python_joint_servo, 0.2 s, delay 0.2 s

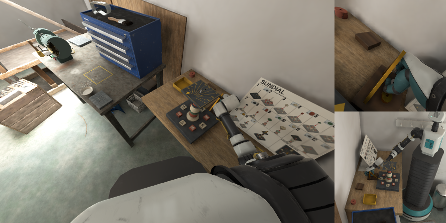R joints 2 33 86 1 -56 63, 467 -510 25, 20 3 -98, 62 -78 11, 21, tips 17 22 106, 17 73 108, 6 44 74, -10 40 66, -21 39 59. Torso joints 437. Base. Camera 61 -23 679, 55 -14 -82, -25 -97 0
arm.servo_j([0.040, 0.570, 1.502, 0.020, -0.969, 1.091])
arm.gripper.move(0.021)
arm.move_thumb(0.017, 0.022, 0.106)
arm.move_index(0.017, 0.073, 0.108)
arm.move_middle(0.006, 0.044, 0.074)
arm.move_ring(-0.010, 0.040, 0.066)
arm.move_little(-0.021, 0.039, 0.059)
torso.move(0.437)
base.move(0.000, 0.000, 0.000)

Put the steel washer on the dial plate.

arm.servo_j([-0.052, 0.580, 1.587, -0.002, -0.979, 1.151])
arm.gripper.move(0.022)
arm.move_thumb(0.016, 0.022, 0.107)
arm.move_index(0.016, 0.072, 0.107)
arm.move_little(-0.022, 0.039, 0.060)
